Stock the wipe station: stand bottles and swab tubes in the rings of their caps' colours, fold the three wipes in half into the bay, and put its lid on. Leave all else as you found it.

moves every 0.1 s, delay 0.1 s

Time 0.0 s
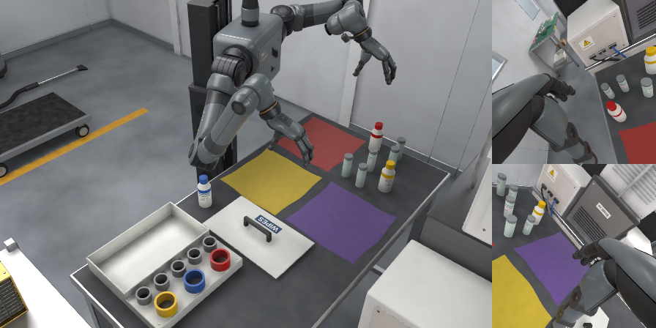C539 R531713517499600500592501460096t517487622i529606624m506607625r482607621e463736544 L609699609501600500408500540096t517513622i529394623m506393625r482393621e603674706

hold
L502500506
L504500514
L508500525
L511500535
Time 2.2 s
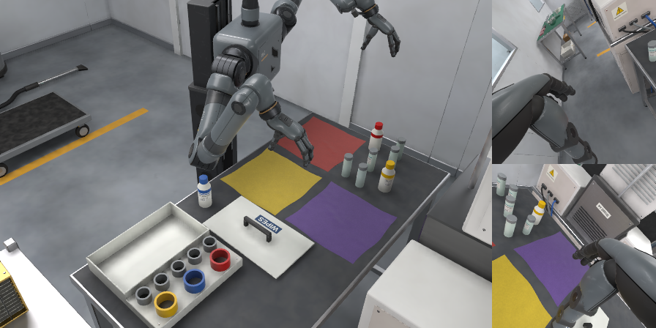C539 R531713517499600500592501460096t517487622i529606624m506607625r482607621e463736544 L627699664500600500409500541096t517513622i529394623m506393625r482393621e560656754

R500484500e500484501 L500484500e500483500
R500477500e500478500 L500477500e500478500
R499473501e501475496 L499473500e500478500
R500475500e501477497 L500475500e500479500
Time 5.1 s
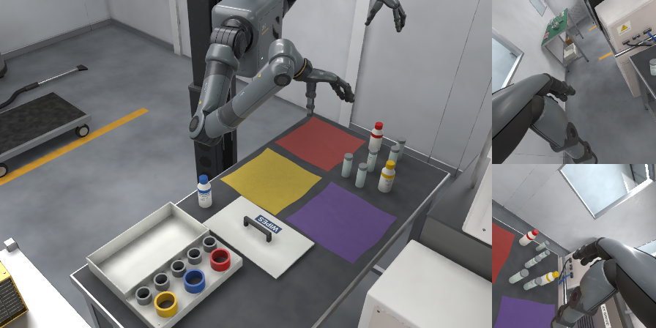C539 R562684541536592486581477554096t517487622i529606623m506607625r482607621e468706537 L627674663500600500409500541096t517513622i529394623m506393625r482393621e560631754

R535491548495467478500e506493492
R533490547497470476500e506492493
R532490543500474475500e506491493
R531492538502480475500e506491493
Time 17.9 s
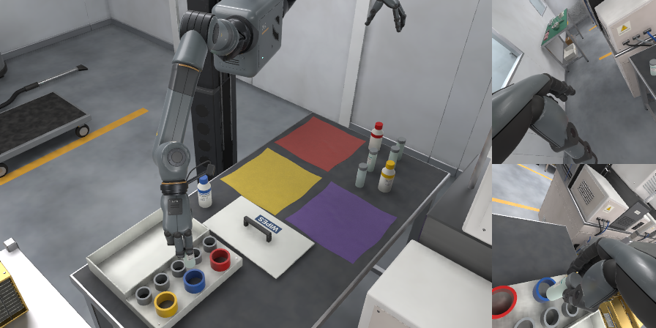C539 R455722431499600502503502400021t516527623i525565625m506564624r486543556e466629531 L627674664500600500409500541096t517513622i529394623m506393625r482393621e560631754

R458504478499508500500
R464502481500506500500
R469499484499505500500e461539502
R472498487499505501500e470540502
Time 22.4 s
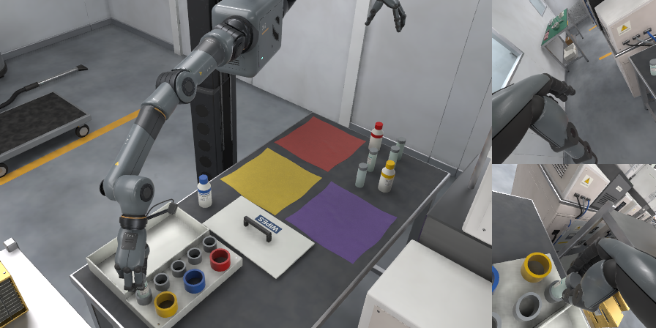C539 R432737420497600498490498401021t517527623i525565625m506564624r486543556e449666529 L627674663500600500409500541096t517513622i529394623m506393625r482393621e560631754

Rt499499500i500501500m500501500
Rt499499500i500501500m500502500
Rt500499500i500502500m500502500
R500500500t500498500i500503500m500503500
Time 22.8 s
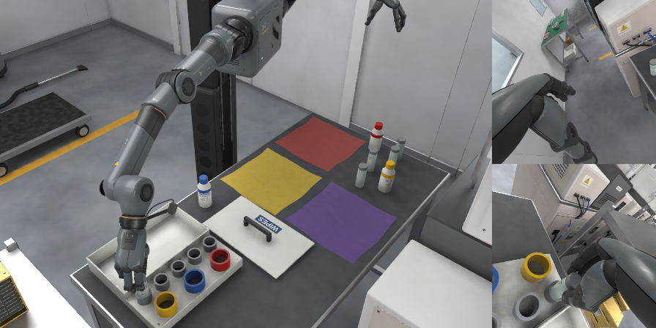C539 R432737420497600498490498401025t516525624i525566625m506565624r486543556e449666529 L627674663500600500409500541096t517513622i529394623m506393625r482393621e560631754

Rt500494500i501508500m500507500r500499502
Rt501489500i501512500m500512500r500498506
Rt501492500r500497507
Rr500499506
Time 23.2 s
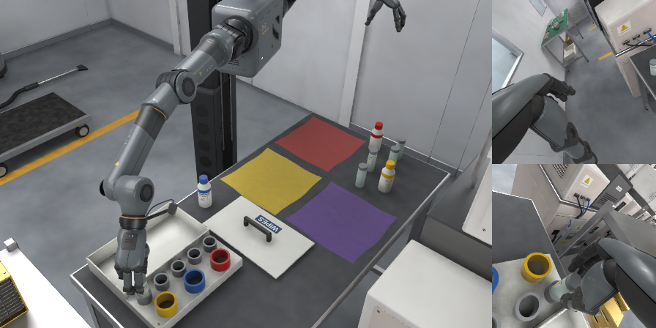C539 R432737420497600498490498401042t516517624i526576625m506575624r487541560e449666529 L627674663500600500409500541096t517513622i529394623m506393625r482393621e560631754

Rr500500504
Rr500500503
Rr500500502
hold
hold
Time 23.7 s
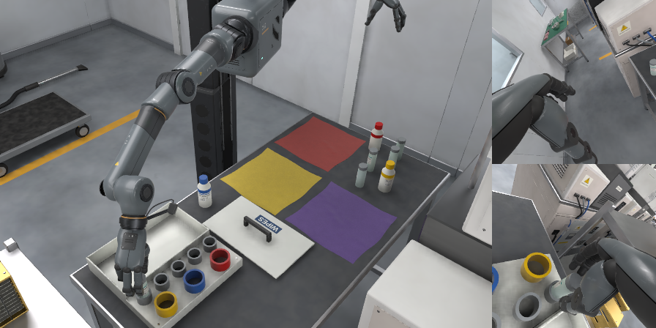C539 R432737420497600498490498401048t517515624i526579625m506578624r487540567e449666529 L627674663500600500409500541096t517513622i529394623m506393625r482393621e560631754

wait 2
Re499503501
R500498500
R499490500
R500480500
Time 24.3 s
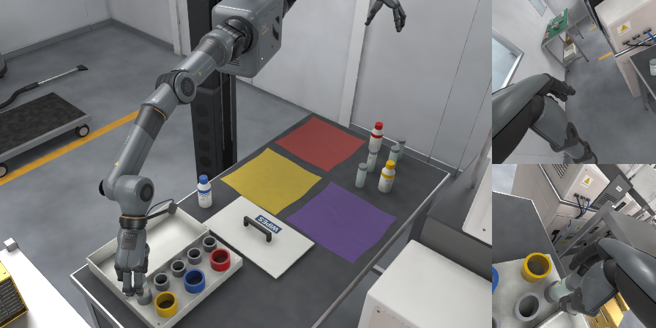C539 R432735420497600498490498401048t517515624i526579625m506578624r487540567e448665529 L627674663500600500409500541096t517513622i529394623m506393625r482393621e560632754

R500469501
R501463501
R505470502
R508483504500499500500
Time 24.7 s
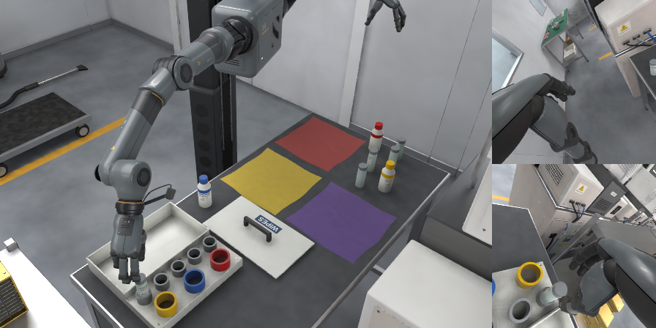C539 R432722420497600498490498401048t517515624i526579625m506578624r487540567e448652530 L627674664500600500409500541096t517513622i529394623m506393625r482393621e560632754

R509491504
R512493504501498499500e519474498
R511493504e530475495
R508492504
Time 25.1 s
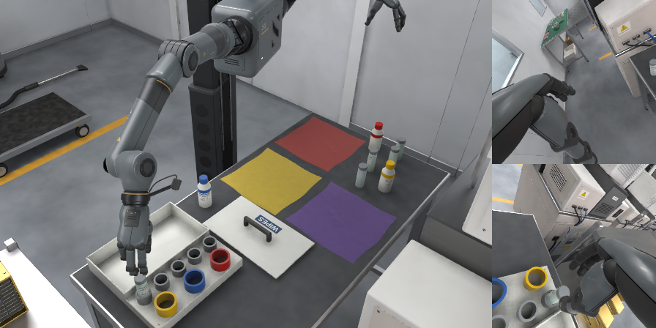C539 R436719422498600499492499400048t517515624i526579625m506578624r487540567e452644530 L627674663500600500409500541096t517513622i529394623m506393625r482393621e560632754

R510494507500499500500
R524494510499497500500
R536497517500495500500
R543498521500494500500
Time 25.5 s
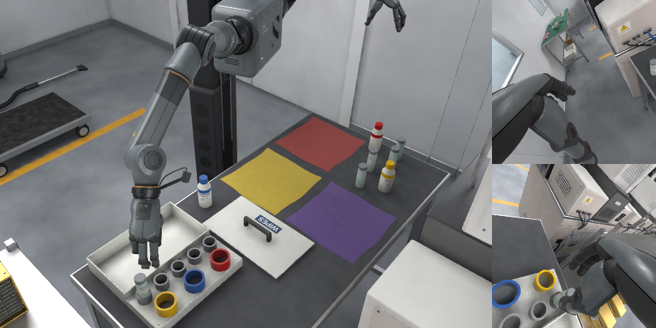C539 R446717426498600498496498400048t517515624i526579625m506578624r487540567e468631530 L627674663500600500409500541096t517513622i529394623m506393625r482393621e560632754

R545499522500493500500
R545501522501493500500
R545502522501494500500
R545502522501494499500
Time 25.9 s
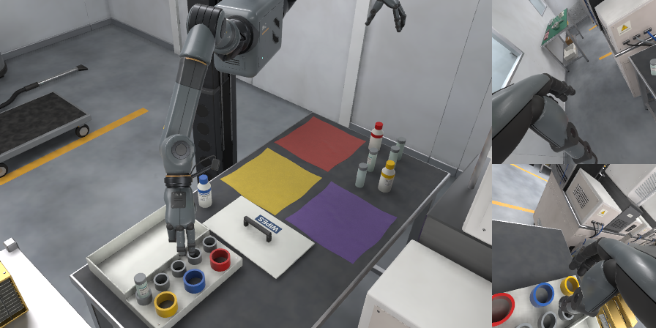C539 R463717434498600498504498400048t517515624i526579625m506578624r487540567e472622533 L627674664500600500409500541096t517513622i529394623m506393625r482393621e560632754

R545501522500494499500
R545501522500493500500
R545500522501493500500
R544500522501494499500
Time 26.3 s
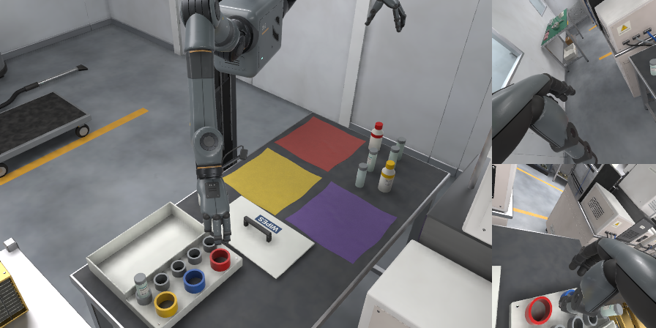C539 R485717445498600499515499401048t517515624i526579625m506578624r487540567e468615540 L627674664500600500409500541096t517513622i529394623m506393625r482393621e560632754

R544501523500494499500
R544502524500493499500
R542501525501494499500
R541501526501494500500
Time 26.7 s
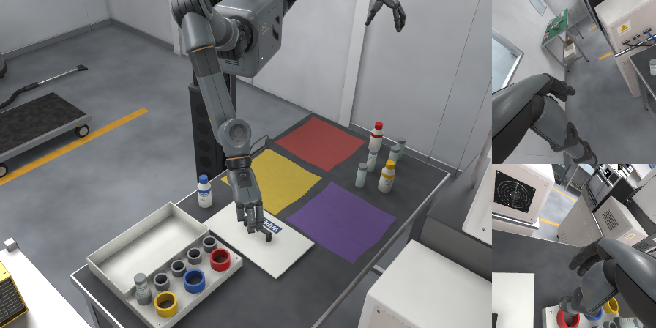C539 R501718454499600499523499403048t517515624i526579625m506578624r487540567e463615541 L627674663500600500409500541096t517513622i529394623m506393625r482393621e560632754

R541501527500493500500
R541502528500493499500
R541501529501494499500
R539501529501494500500
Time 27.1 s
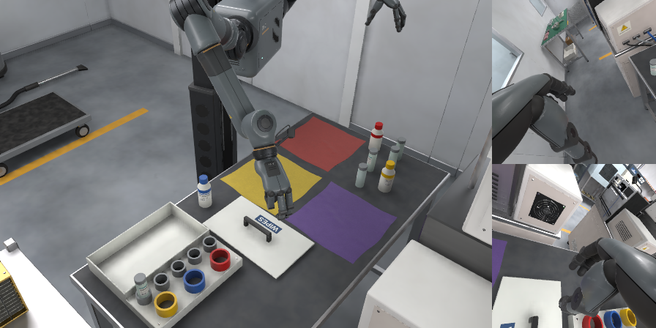C539 R519719466500600499532500405048t517515624i526579625m506578624r487540567e461616541 L627674664500600500409500541096t517513622i529394623m506393625r482393621e560632754

R538501530500493500500
R538501532500493500500
R537500532500494500500
R536501533501494500500
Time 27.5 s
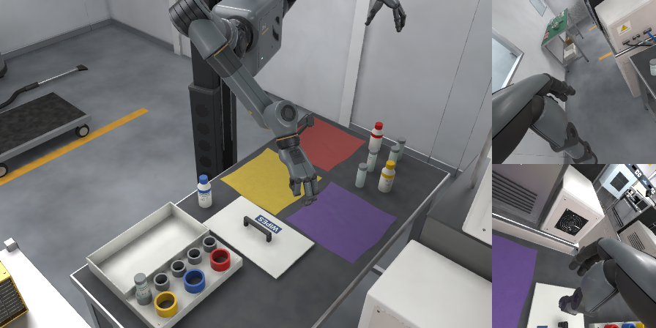C539 R536719479499600500541500409048t517515624i526579625m506578624r487540567e462618539 L627674664500600500409500541096t517513622i529394623m506393625r482393621e560632754

R536501533500493500500e502515488
R535501534500493500500
R534501535500494500500
R534502536500494500500
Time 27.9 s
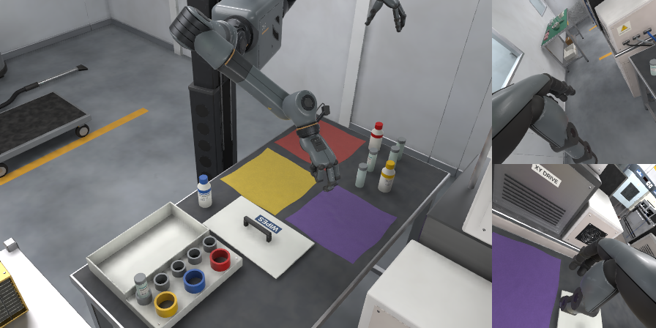C539 R551720494499600500550501413048t517515624i526579625m506578624r487540567e462625534 L627674664500600500409500541096t517513622i529394623m506393625r482393621e560631754

R533501536500494500500
R531501535500494499500
R531501535500494500500
R533501537500493500500
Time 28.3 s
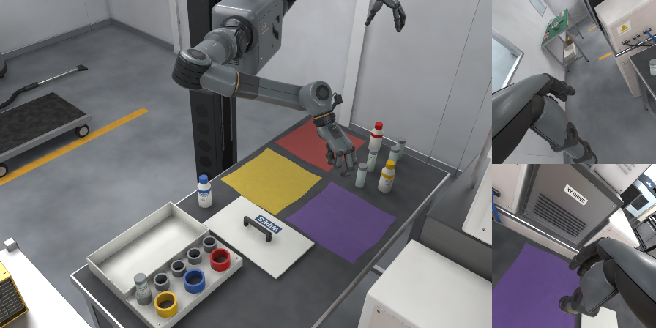C539 R567721511499600500558501419048t517515624i526579625m506578624r487540567e463656523 L627674663500600500409500541096t517513622i529394623m506393625r482393621e560631754

R534501538500493500500
R533502537500494500500
R532502537501494500500
R531507536501493500500
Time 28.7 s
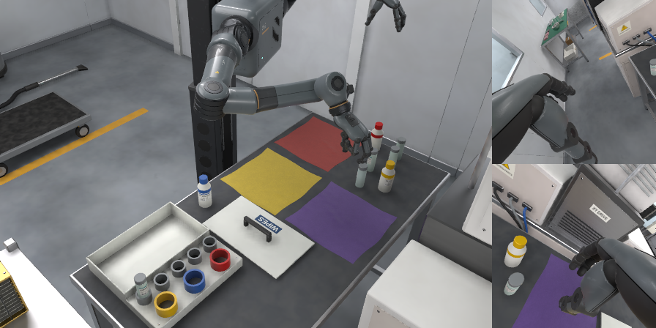C539 R580721526498600500565501424048t517515624i526579625m506578624r487540567e474671521 L627674664500600500409500541096t517513622i529394623m506393625r482393621e560631754

R529513532500493500500
R521522524500495500500
R513528515
R505526506
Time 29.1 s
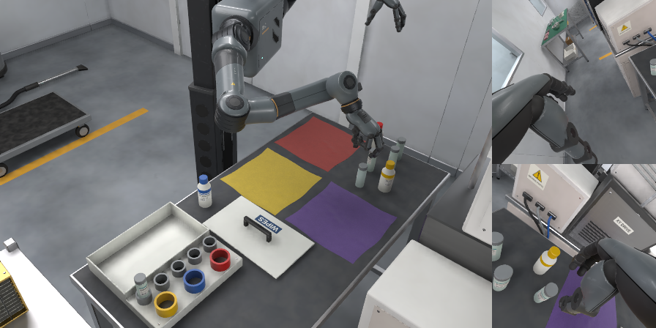C539 R591728538498600500572502430048t517515624i526579625m506578624r487540567e488683523 L627674664500600500409500541096t517513622i529394623m506393625r482393621e560631754

R501520501
R500511500
hold
hold
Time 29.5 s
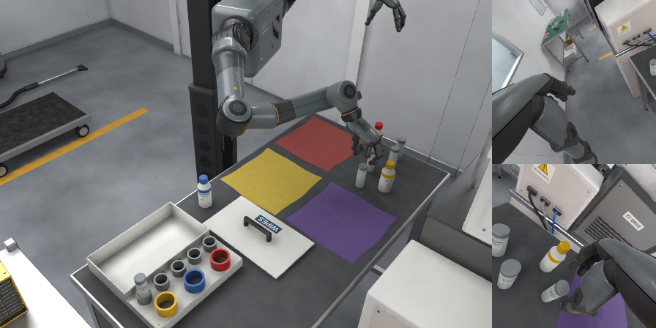C539 R592735539498600500572501430048t517515624i526579625m506578624r487540567e489687525 L627674663500600500409500541096t517513622i529394623m506393625r482393621e560631754

hold
R499503499
R499506499
R500510499
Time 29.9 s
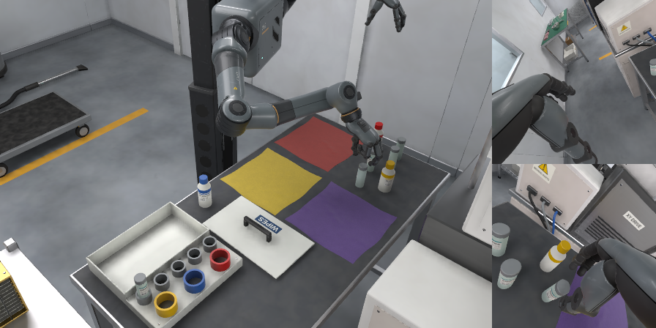C539 R592736539498600500571501430048t517515624i526579625m506578624r487540567e489688525 L627674664500600500409500541096t517513622i529394623m506393625r482393621e560631754

R500511499
R500512499e501502501
R500512499e501502501
R500512500e500503501
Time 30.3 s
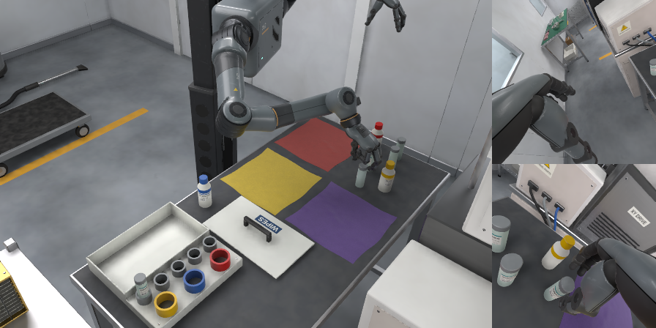C539 R592742538498600500571501430048t517515624i526579625m506578624r487540567e489689525 L627674664500600500409500541096t517513622i529394623m506393625r482393621e560631754

R500513500
R500510500
R500507500
R500504500
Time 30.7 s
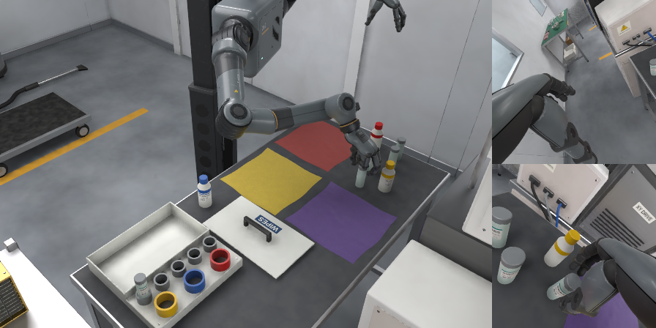C539 R592746538498600500572501430048t517515624i526579625m506578624r487540567e489691526 L627674664500600500409500541096t517513622i529394623m506393625r482393621e560632754

hold
hold
Rt500503500i500497500m500498501
Rt500509500i499491500m500492501
Rt500512500i499488500m500488500
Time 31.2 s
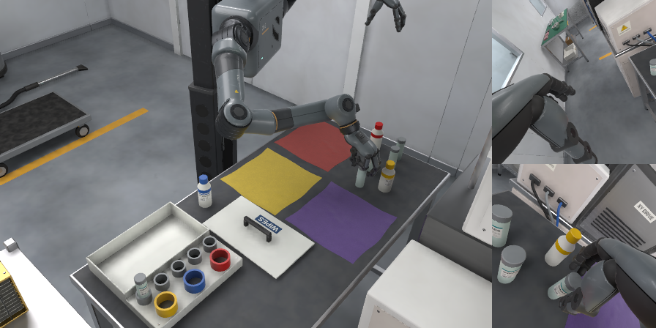C539 R592746538498600500571501430047t517515624i526579625m506578624r487540567e489691526 L627674664500600500409500541096t517513622i529394623m506393625r482393621e560632754

Rt500511500i499487500m500487500
Rt500510500i499494500m500494500
Rt500499500i500496500m500494500
Rt501502499i500496499m500498499
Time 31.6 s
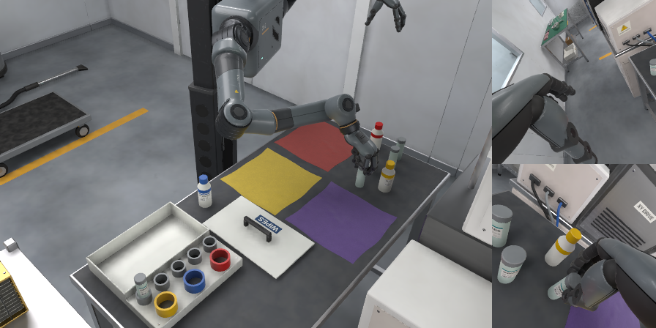C539 R592746538498600500572501430023t516526624i525566625m506565625r487540567e489691526 L627674664500600500409500541096t517513622i529394623m506393625r482393621e560632754

Rt501507498i500494498m500497498r500500498
Rt501511497m500498498r500500497
Rr500500497
Rt501511498i499494499m500496499r500500497
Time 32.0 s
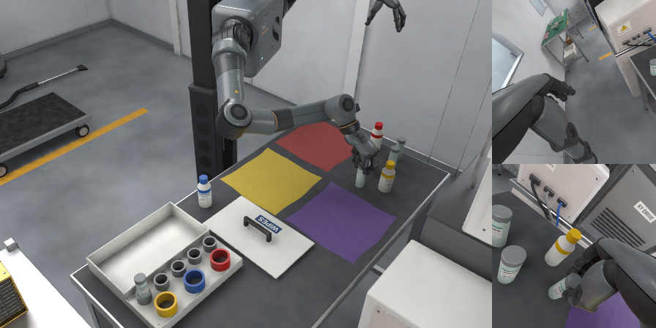C539 R592746538498600500571501430021t516527623i525565625m506564624r487540564e489691526 L627674663500600500409500541096t517513622i529394623m506393625r482393621e560632754

Rm500495499r500500497
Rr500500497
Rt502511497i499493498r500500497
hold
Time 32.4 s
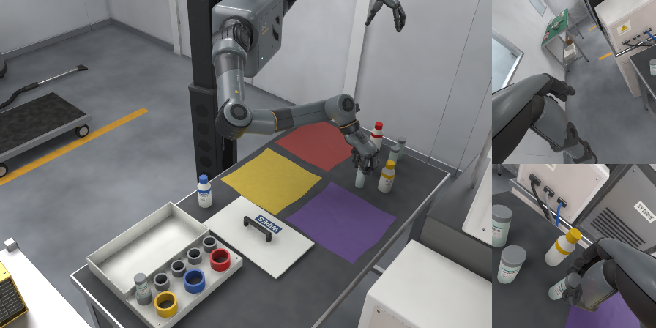C539 R592746538498600500571501430021t516527624i525565625m506564625r487540561e489691526 L627674664500600500409500541096t517513622i529394623m506393625r482393621e560632754

R500498500r500501497
R499490500
R499480500
R500470501t502512497r500501499
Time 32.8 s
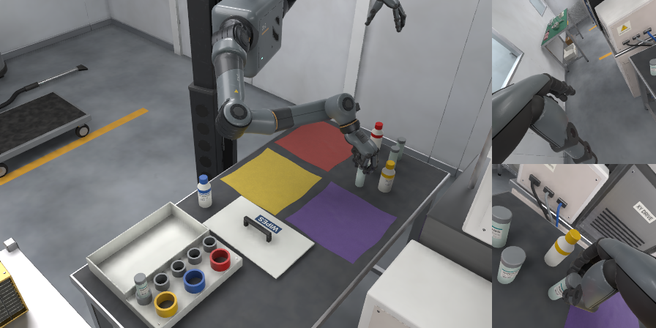C539 R592744538498600500571501430021t516527623i525564625m506564625r487541557e488689525 L627674663500600500409500541096t517513622i529394623m506393625r482393621e560632754

R499461500
R497456497
R493455493e495476492
R484461485500503500500
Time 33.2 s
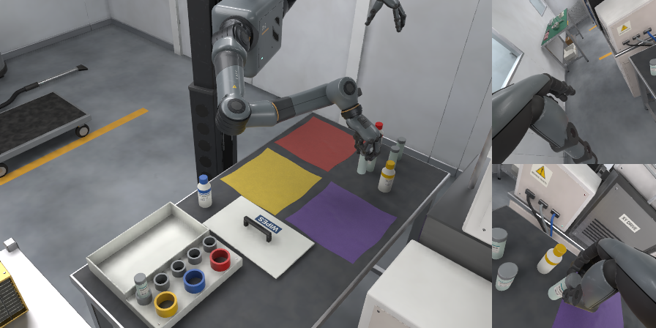C539 R591727537498600500571501430021t517527623i525564625m506564625r487542557e487682522 L627674664500600500409500541096t517513622i529394623m506393625r482393621e560632754

R476470476500506500500
R470483469500507500500
R467493466500508500500
R466498464500508500500e462466503
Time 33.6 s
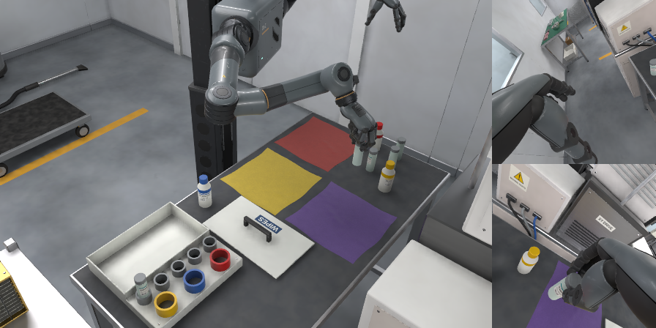C539 R582716528499600500566501425021t517527623i525564625m506564625r487542557e478673521 L627674664500600500409500541096t517513622i529394623m506393625r482393621e560632754

R466499464500508500500e465457506 Le500499500
R466499465499508500500e470446510
R467499466499508500500
R473498472500506501500e496416523
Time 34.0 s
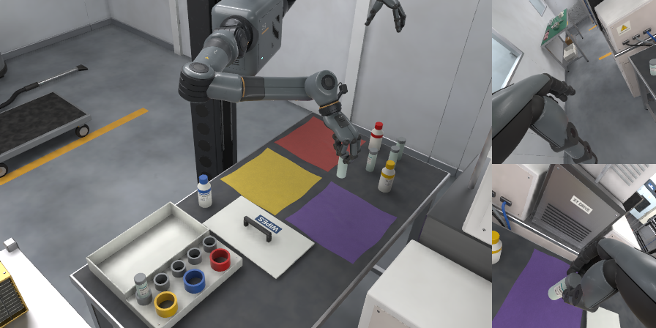C539 R567716513499600500557501417021t517527623i525565625m506564625r487542557e463655523 L627674663500600500409500541096t517513622i529394623m506393625r482393621e560632754

R477499477500505501500e507426525
R477499477500505500500e507447524
R471498471500506500500
R466499467500507500500
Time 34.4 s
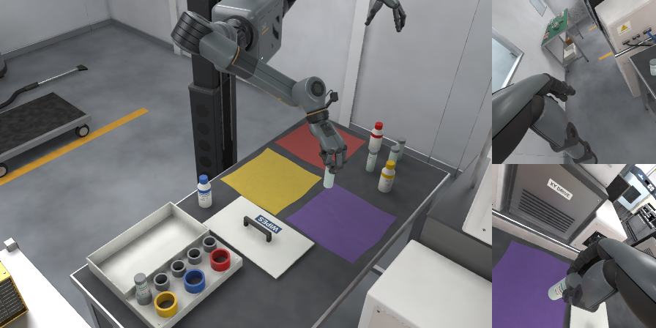C539 R556715501499600500549500413021t517527623i525565625m506564625r487542557e463625533 L627674664500600500409500541096t517513622i529394623m506393625r482393621e560631754

R463499466500508500500
R463500467500508500500
R462500468500508500500
R462500469499508500500
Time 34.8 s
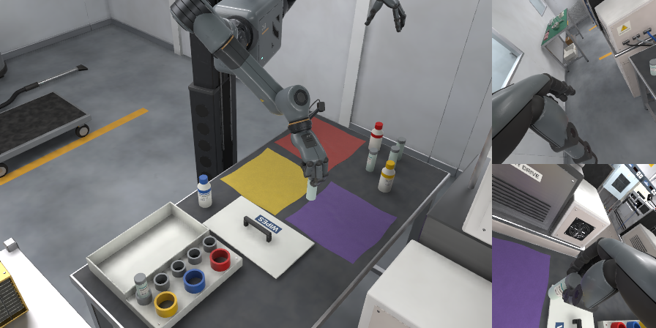C539 R541715487500600500539500408021t517527623i525565625m506564625r487542557e463615541 L627674664500600500409500541096t517513622i529394623m506393625r482393621e560631754

R461500470499508500500
R461501471500507500500
R460501471500505501500
R459501472500504501500e502495504
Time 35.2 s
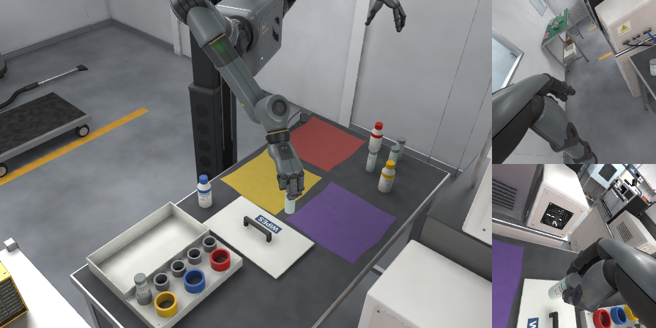C539 R524715474500600500528500404021t517527623i525565625m506564625r487542557e461612545 L627674664500600500409500541096t517513622i529394623m506393625r482393621e560631754

R459501474500504500500
R459501475500504500500
R458501475500504500500
R457501475500503501500
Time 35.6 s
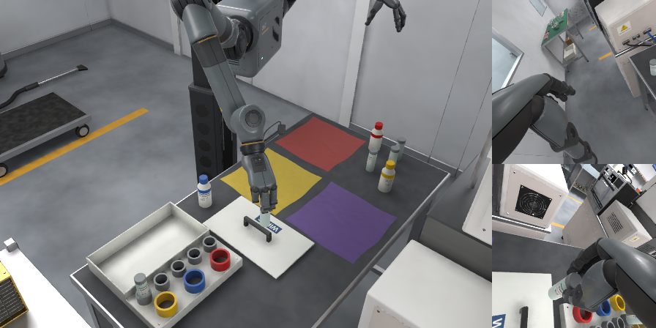C539 R506715462500600500522500403021t517527623i525565625m506564625r487542557e462611546 L627674664500600500409500541096t517513622i529394623m506393625r482393621e560631754

R457502477500503501500
R456502478500504500500
R456502479500504500500
R456502479500504501500
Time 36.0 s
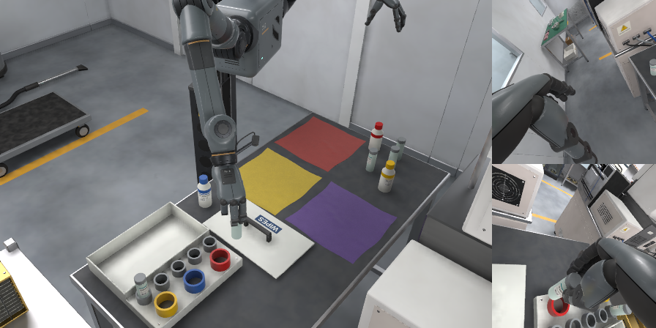C539 R487716452499600500517500401021t517527623i525565625m506564625r487542557e463612544 L627674663500600500409500541096t517513622i529394623m506393625r482393621e560631754

R456502479500504501500
R456502479500504500500e505513487
R456502479500503500500e499517487
R455503479500504500500e496520486
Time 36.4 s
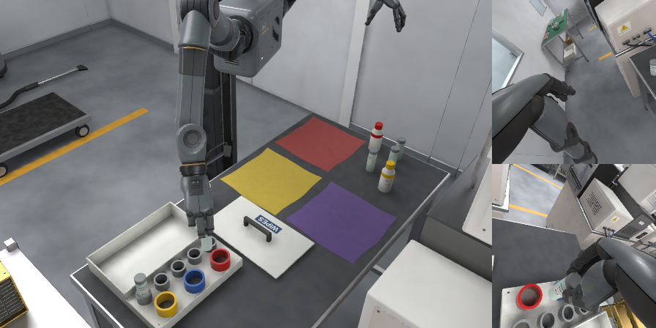C539 R466716442499600501511501401021t517527623i525565625m506564625r487542557e467617538 L627674664500600500409500541096t517513622i529394623m506393625r482393621e560632754

R455503480500505500500
R457506480500505500500
R466514484
R475522489
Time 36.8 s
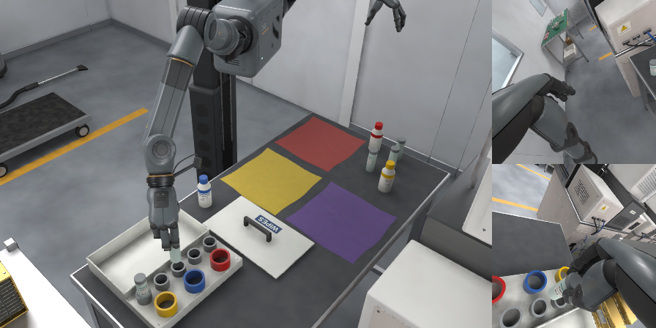C539 R449718434499600501506501400021t517527623i525565625m506564625r487542557e465625533 L627674663500600500409500541096t517513622i529394623m506393625r482393621e560632754

R487522493
R495517497
R500509499
hold
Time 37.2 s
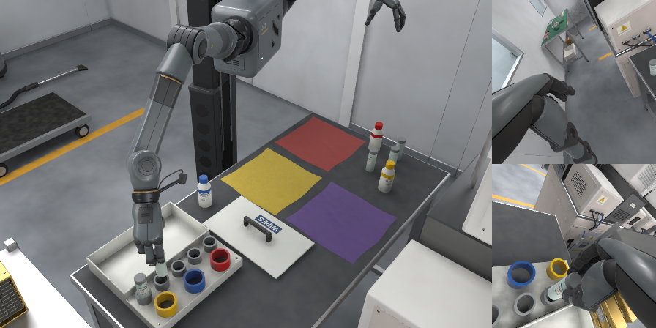C539 R442726431499600501505501400021t517527623i525565625m506564625r487542557e459635530 L627674663500600500409500541096t517513622i529394623m506393625r482393621e560632754

hold
hold
R499502500
R498503500
